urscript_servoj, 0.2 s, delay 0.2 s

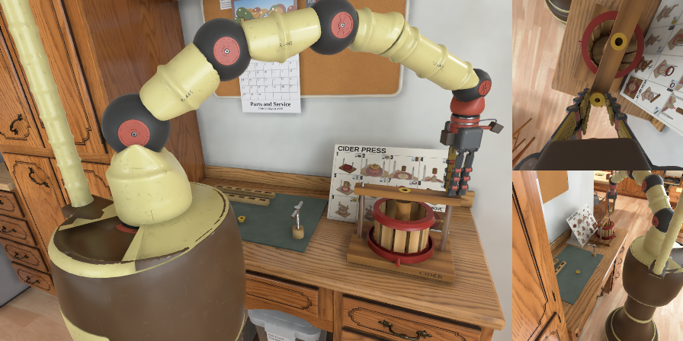R joints 43 56 17 46 0 61 -164, 614 -551 260, 0 1 -100, 86 51 1, 30. Torso joints 415. Base. Camera -343 -541 699, 76 52 -39, 53 -84 -9
servoj([0.7592, 0.9829, 0.2905, 0.8003, 0.0079, 1.0630, -2.8661])
rq_move(197)
set_torso([0.415])
set_base([0.000, 0.000, 0.0000])

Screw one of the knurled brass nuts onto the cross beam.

servoj([0.7585, 0.9926, 0.2898, 0.7944, 0.0089, 1.0619, -2.8657])
rq_move(217)
set_base([0.000, 0.000, 0.0003])
